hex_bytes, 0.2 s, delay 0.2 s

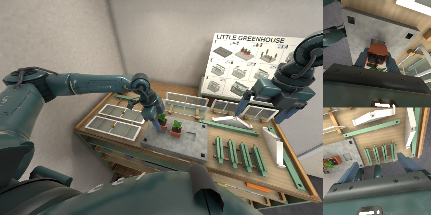R 319 282 251, 0 100 1, 96 0 -27, 110. L -5 410 320, 33 94 -9, 26 0 96, 47. Base. Camera 490, 0 70 72, 100 0 0

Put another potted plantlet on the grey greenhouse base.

8008008008008008000007FA7FB805800800800AA6800800800
